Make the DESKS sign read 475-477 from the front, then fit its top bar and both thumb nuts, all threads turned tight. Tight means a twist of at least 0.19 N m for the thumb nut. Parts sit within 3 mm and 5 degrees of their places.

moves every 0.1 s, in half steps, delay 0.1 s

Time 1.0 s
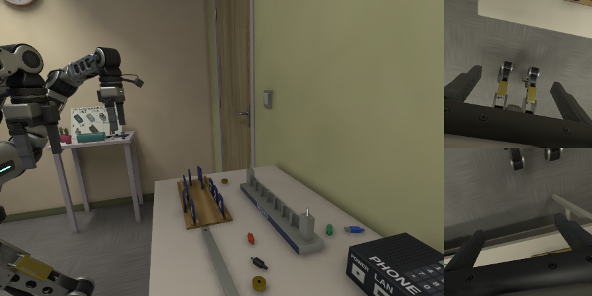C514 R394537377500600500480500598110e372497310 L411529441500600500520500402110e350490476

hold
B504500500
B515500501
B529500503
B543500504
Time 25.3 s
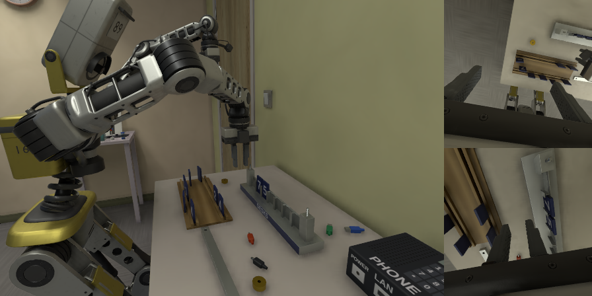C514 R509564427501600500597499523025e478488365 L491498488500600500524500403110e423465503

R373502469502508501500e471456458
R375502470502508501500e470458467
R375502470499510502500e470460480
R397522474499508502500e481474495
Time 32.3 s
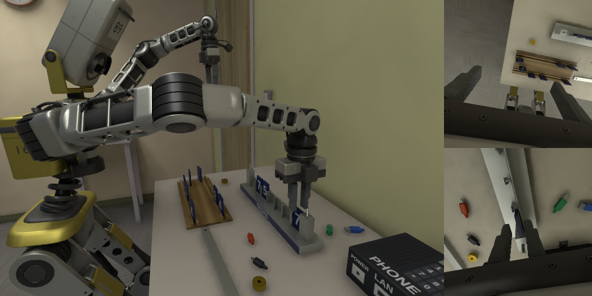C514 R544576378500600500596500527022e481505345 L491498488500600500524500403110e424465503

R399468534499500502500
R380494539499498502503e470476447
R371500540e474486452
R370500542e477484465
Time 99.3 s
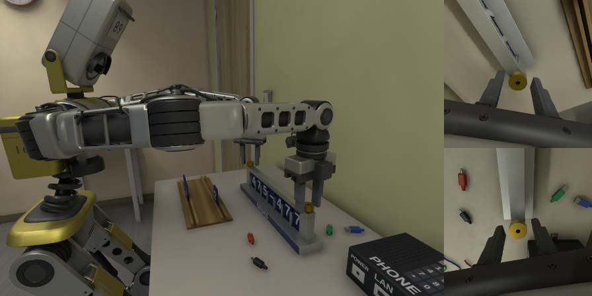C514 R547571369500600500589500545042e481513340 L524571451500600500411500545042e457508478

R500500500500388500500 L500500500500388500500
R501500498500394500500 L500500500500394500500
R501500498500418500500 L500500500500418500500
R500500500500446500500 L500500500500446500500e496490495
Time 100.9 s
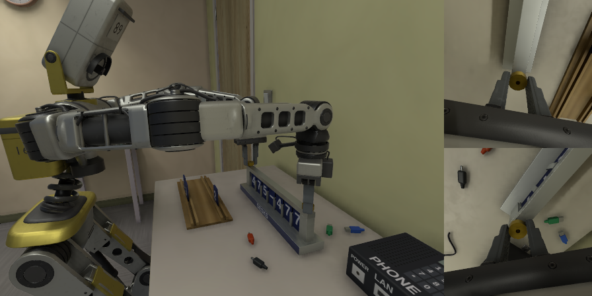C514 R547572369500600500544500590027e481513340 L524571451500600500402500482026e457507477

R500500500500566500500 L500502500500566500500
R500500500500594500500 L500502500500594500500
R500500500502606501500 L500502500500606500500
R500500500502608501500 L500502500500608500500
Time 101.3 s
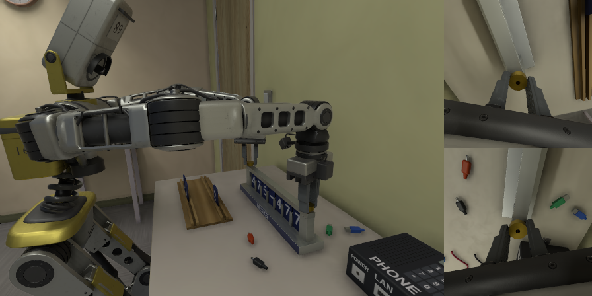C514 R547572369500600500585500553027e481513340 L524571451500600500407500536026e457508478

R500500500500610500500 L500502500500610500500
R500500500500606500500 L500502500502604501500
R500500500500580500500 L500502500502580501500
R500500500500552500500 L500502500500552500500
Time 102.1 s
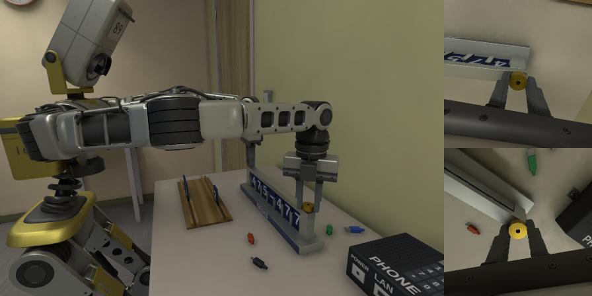C514 R547572369500600500587500451027e481513340 L524571451500600500487500599026e457510479

R500500500500536500500 L500502500500536500500
R500500500500496500500 L500500500500496500500
hold
hold
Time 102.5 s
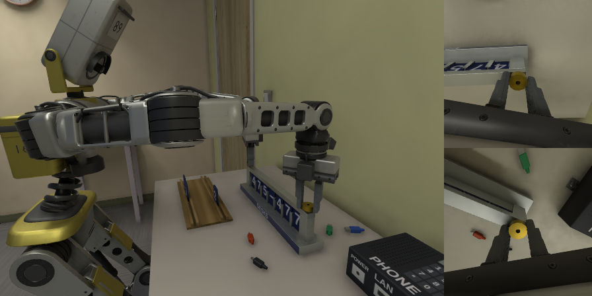C514 R547572369500600500582500443027e481512340 L524571451500600500496500600026e457509479

R500500500500500500500
hold
R500500500500502500500 L500500500500502500500
R500500500500520500500 L500500500500520500500
R500500500500540500500 L500500500500540500500
R500500500502534501500 L500500500500534500500
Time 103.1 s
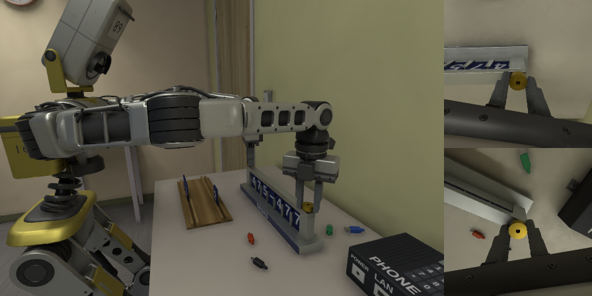C514 R547572369500600500579500439027e481512340 L524571451500600500501500600026e457509479

hold
hold
R500500500500522500500 L500500500500522500500
R500500500500540500500 L500500500500540500500
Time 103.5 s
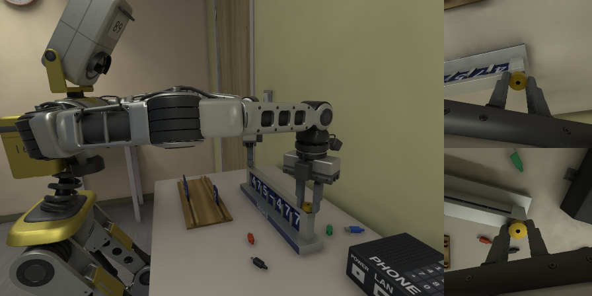C514 R547572369500600500569500428027e481512340 L524571451500600500516500599026e457510479

R500500500500530500500 L500500500500530500500
hold
hold
L500500500500520500500
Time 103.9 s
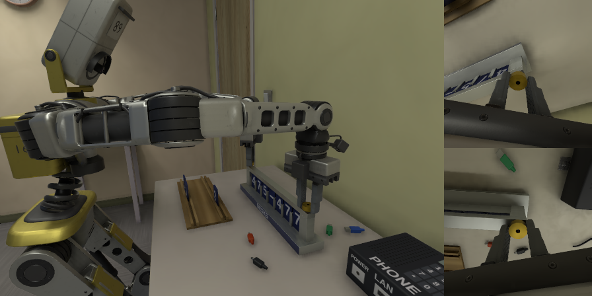C514 R547572369500600500554500416027e481512340 L524571451500600500535500594026e457510479

L500500500500538500500
L500500500500530500500
hold
hold
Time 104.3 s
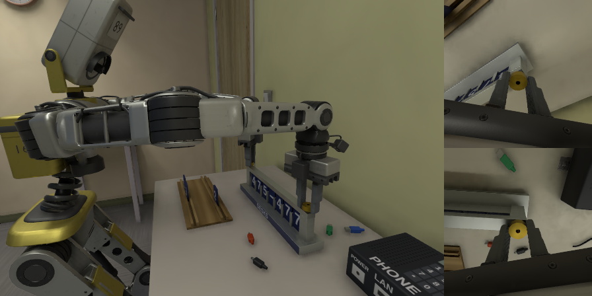C514 R547572369500600500554500416027e481512340 L524571451500600500552500586026e457510480

R500500500500546500500 L500500500502542501500
R500500500500590500500 L500500500502586501500
R500500500500608500500 L500500500500602500500
R500500500500610500500 L500500500500602500500
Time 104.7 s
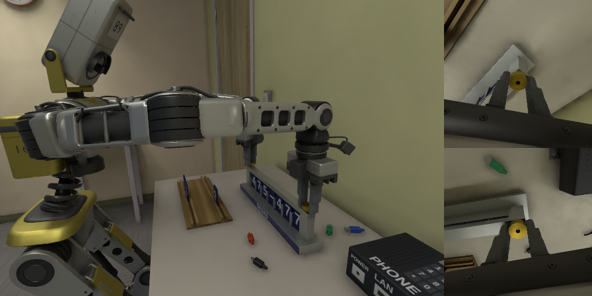C514 R547572369500600500534500406027e481512340 L524571451500600500569500572026e457511479

R500500500500610500500 L500500500500604500500
R500500500500610500500 L500500500500604500500
R500500500502612501500 L500500500500604500500
R500500500502612501500 L500500500500604500500
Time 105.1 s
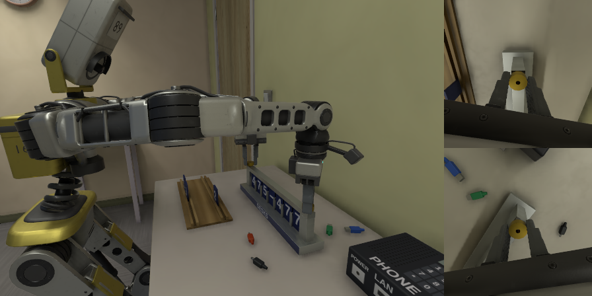C514 R547572369500600500446500416027e481512340 L524571451500600500600500495026e457512480

R500500500500610500500 L500500500500604500500
R500500500500610500500e500492503 L500500500500604500500
R500500500500610500500 L500500500500604500500
R500500500500610500500 L500500500500602500500
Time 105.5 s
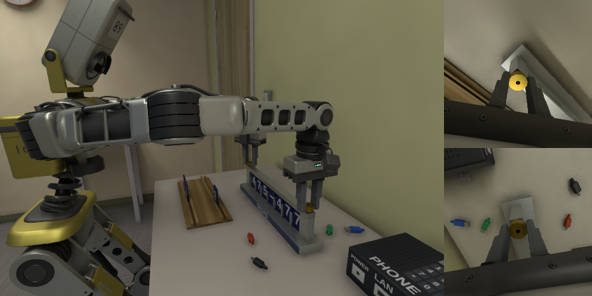C514 R547572369500600500402500482027e481511341 L524571451500600500568500426026e457513480

R500500500500610500500 L500500500500602500500
R500500500500604500500 L500500500500596500500
R500500500500566500500 L500500500500562500500
hold
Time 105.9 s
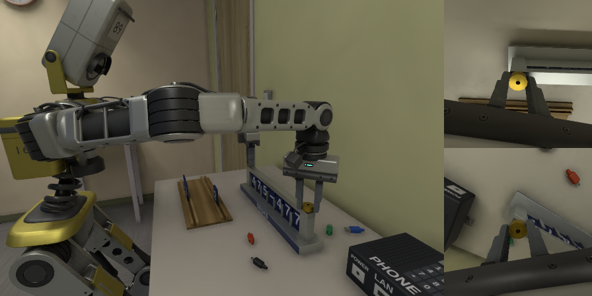C514 R547572369500600500419500558027e481510341 L524572451500600500500500400026e457514481

L500500500500504500500
hold
hold
R500498500500456500515 L500500500500456500516
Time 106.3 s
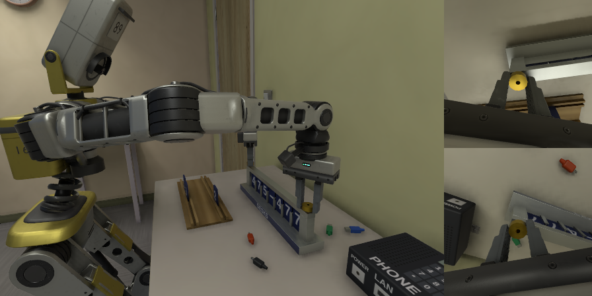C514 R547572369500600500425500566027e481510341 L524572451500600500490500401026e457514481

R500498500500412500500 L500500500500410500500
R500498500500394500500 L500500500500392500500e501490496
R500500500500392500500 L500500500500392500500
R500500500500392500500 L500498500500392500500
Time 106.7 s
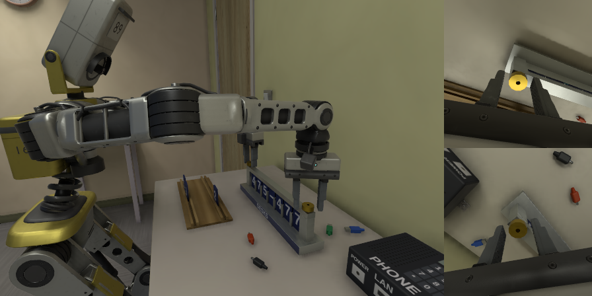C514 R547571369500600500401500511042e481511341 L524572451500600500550500413042e457513480

R500500500500392500500 L500498500500394500500
R500500500500392500500e500496503 L500500500500394500500
R500500500500392500500 L500500500500392500500
R500498500500392500500 L500500500500392500500
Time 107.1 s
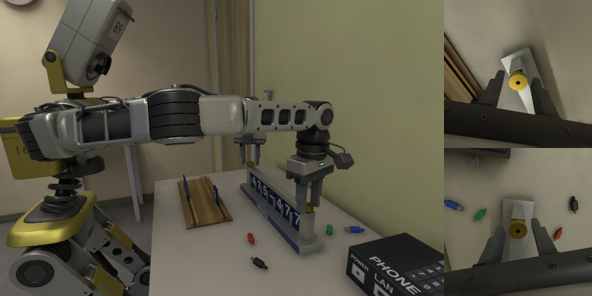C514 R547572369500600500423500436042e481511341 L524571451500600500597500474042e457512480

R500500500500392500500 L500500500500392500500
R500500500501392498500 L500500500500392500500
R500500500501392498500 L500500500500392500500
R500500500498392499500 L500500500500392500500
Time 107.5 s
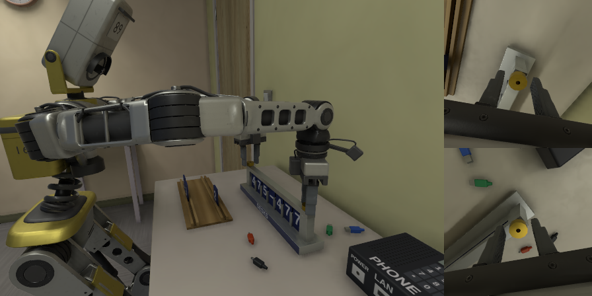C514 R547571369500600500492500400042e481512341 L524571451500600500586500552042e457511479

R500500500498392499500 L500500500500392500500
R500500500500392500500 L500500500500392500500
R500500500500392500500 L500500500500392500500
R500500500500392500500 L500500500500392500500e497486498
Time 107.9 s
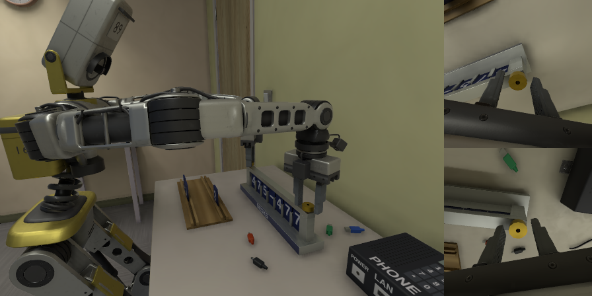C514 R547571369500600500566500425042e481513340 L524571451500600500522500598042e457511479

R500500500500408500474 L500500500500408500474
R501500498500482500500 L500500500501482498500
R500502500500562500500 L500502500500562500500
R500502500500600500500 L500502500502600501500
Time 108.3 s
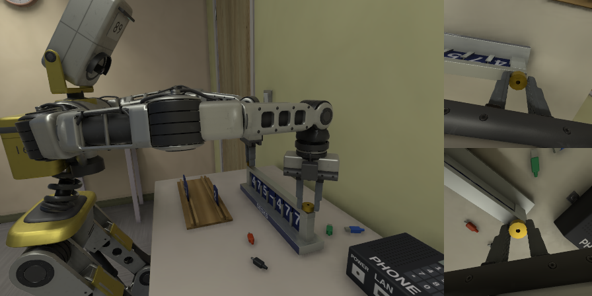C514 R547571369500600500588500453026e481513340 L524571451500600500487500599027e457509479

R500502500502602501500 L500502500500602500500
R500502500500578500500e500490503 L500502500500580500500
R500502500500552500500 L500502500500552500500
R500502500500540500500 L500502500500538500500
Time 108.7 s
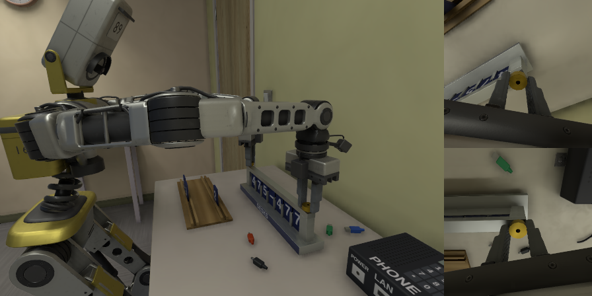C514 R547571369500600500542500409026e481512340 L524571451500600500549500587027e457510479

R500502500500536500500 L500502500500536500500
R500502500500534500500 L500502500500536500500
R500502500500540500500 L500502500500540500500
R500502500502566501500 L500502500500564500500
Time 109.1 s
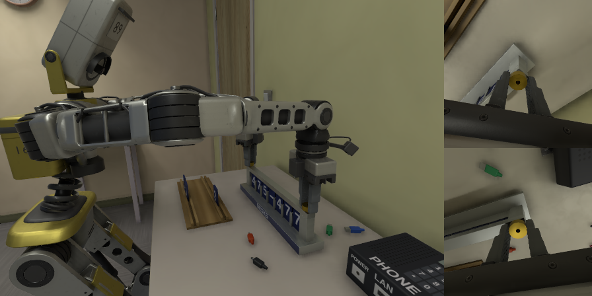C514 R547571369500600500516500401026e481512341 L524571451500600500571500570027e457511479

R500502500502592501500 L500502500500592500500
R500502500500604500500 L500502500500606500500
R499502502500608500500 L500502500500608500500
R499502502500608500500 L500502500500608500500
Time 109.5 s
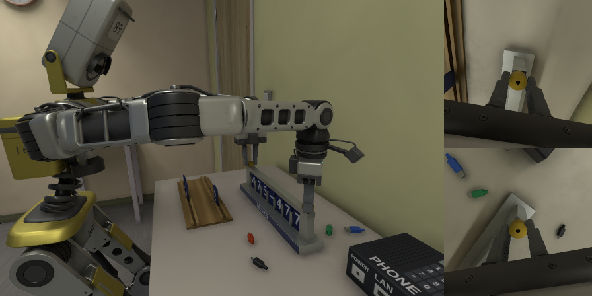C514 R547571369500600500451500413026e481511341 L524571451500600500599500510027e457512479

R499502502502608501500 L500502500500608500500
R499502502502608501500 L500502500500608500500
R500502500500606500500 L500502500500604500500
R500500500500496500500 L500500500500496500500
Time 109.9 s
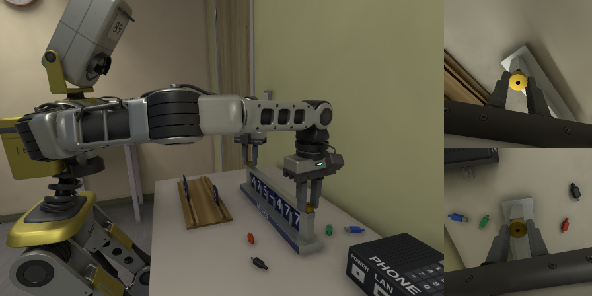C514 R547571369500600500407500464027e481511341 L524571451500600500583500445026e457513480

R500500500
hold
hold
hold
R500500500500522500500 L502500501500522500500
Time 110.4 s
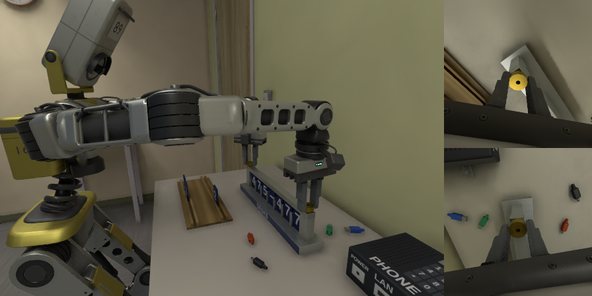C514 R547571369500600500407500462026e481511340 L524572451500600500584500446026e457513480

R500500500500542500500 L502500501500542500500
R501500498500534500500 L500500500500534500500
R500500500500514500500
R500500500 L498500499500504500500
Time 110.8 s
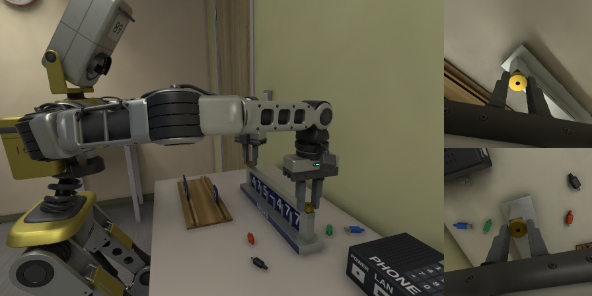C514 R547571369500600500402500480027e481511341 L524572451500600500573500432027e457513480

hold
hold
R500500500500522500500 L498500499500524500500
R500500500500540500500 L498500499500542500500
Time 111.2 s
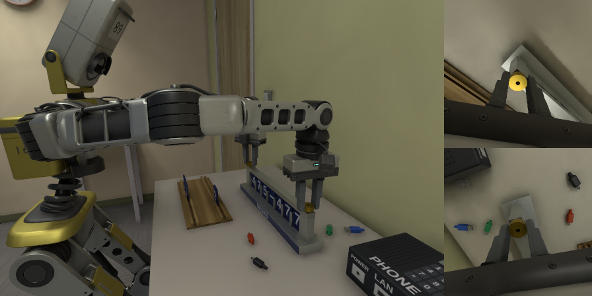C514 R547571369500600500402500482027e481511341 L524572451500600500572500431027e457513480

R500500500500532500500 L500500500500532500500
hold
hold
R500500500500522500500
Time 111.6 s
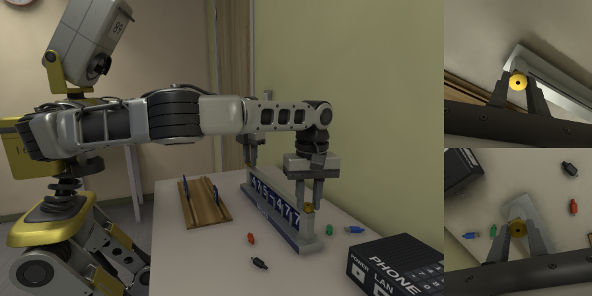C514 R547571369500600500400500501026e481511341 L524572451500600500557500418026e457513480

R500500500500540500500
R500500500500532500500
hold
hold
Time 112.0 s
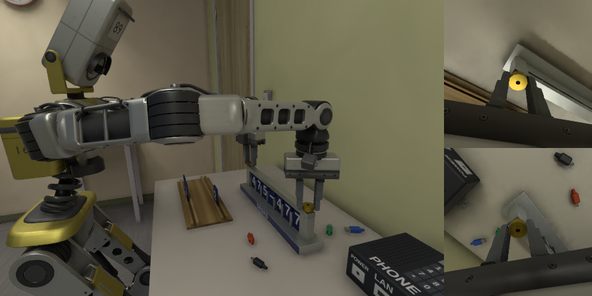C514 R547571369500600500402500519027e481511341 L524572451500600500557500418026e457513480

R500500500500502500519 L500500500500500500520
hold
hold
hold
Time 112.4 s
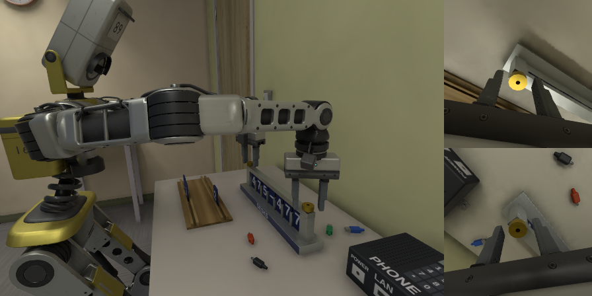C514 R547571369500600500402500520046e481511341 L524572451500600500557500418046e457513480

R500498500 L500496500
R500484500 L500478500
R498464499500500500511 L496454499500500500517
R494434495 L477424497
R484412491500500500540 L451406495500500500538
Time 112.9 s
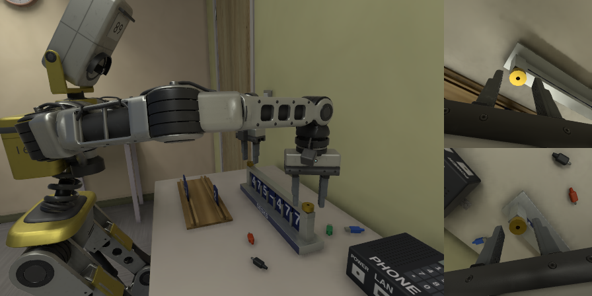C514 R547568369500600500402500520047e480509340 L523567451500600500557500418061e457511480

R470416480500500500539 L424420490
R457436470500500500524 L407446490500500500517
R461458473 L420468489e469462557
R472474481 L445480493
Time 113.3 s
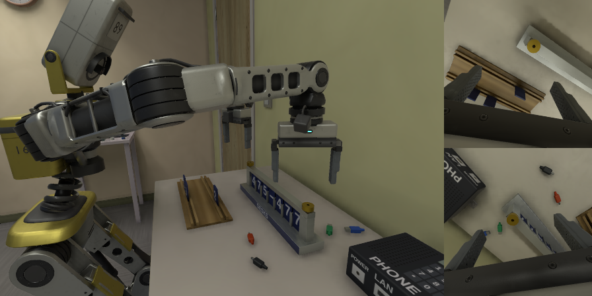C514 R541551365501600500402501520110e476502333 L509550450501600500557500418110e452499494

R486488489e490486487 L471492495
Re497492498
hold
hold
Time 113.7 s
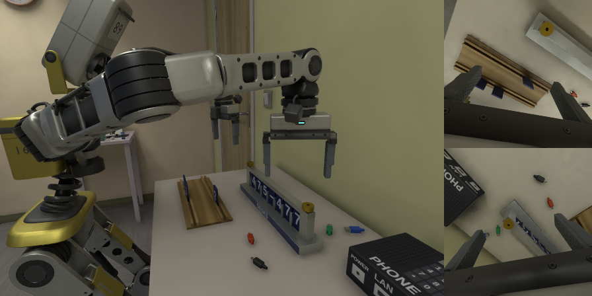C514 R537547363501600500402501520110e473499329 L501548449501600500557500418110e449495499

hold
hold
R503504502500486500496 L512508501500490500491
R505508504500468500485 L528516503500478500465
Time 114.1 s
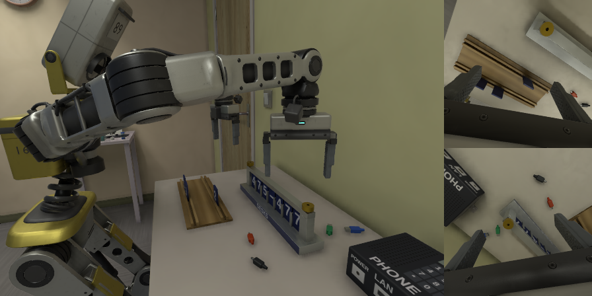C514 R537548363500600500402500519110e473500329 L501548449500600500557500418108e449495499

R510512507500442500500 L555528507500460500500
R516516509500420500488 L574536508500446500479
R517520511500408500500 L578542509500442500500
R517520511500404500488 L573538510500446500493
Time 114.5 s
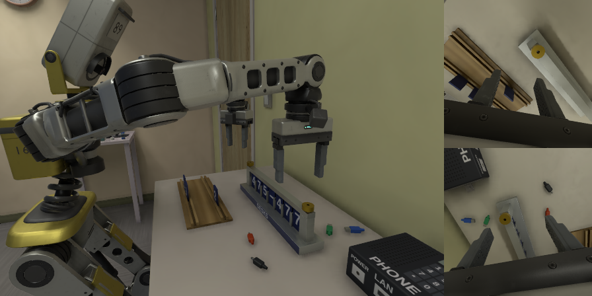C514 R540551364500600500404500472083e475501331 L514554450500600500580500441054e453500491

R517520511500402500500 L552526507500462500500
R517520511500400500488 L532516504501476498500
R517520511500400500500
R516520509498402499490 L504502501
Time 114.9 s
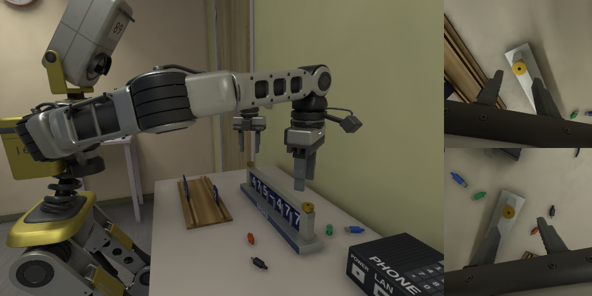C514 R543555367499600500448500415059e478505336 L523559451499600500593501463046e457506479

R514518511500408497500
R514516508501420498497 L500500500500500500500
R511512506500440500500 L500500500
R506508505500462500500
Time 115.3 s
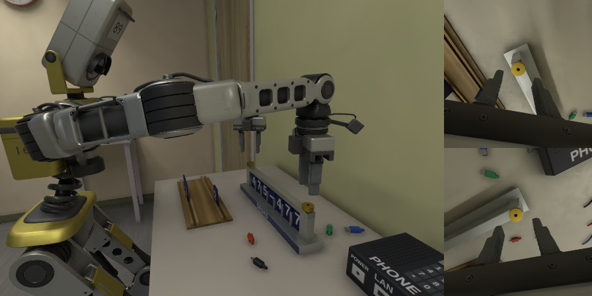C514 R546559368500600500508500400046e480508340 L523559451500600500593500463046e457507478

R503502502500482500500
R502500501
hold
hold
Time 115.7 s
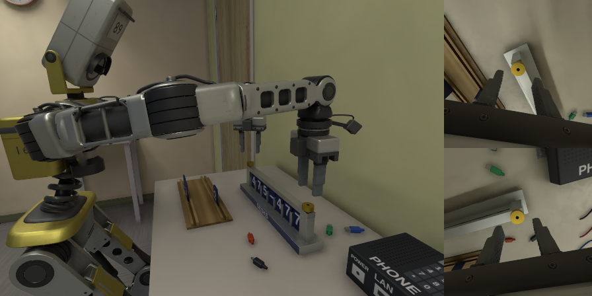C514 R547559369500600500520500402046e480508341 L524559451500600500593500463046e457507478

R500518500 L500518500
R499536502e499510494 L500536500
R499548502e499512494 L500548500
R499546502 L500546500
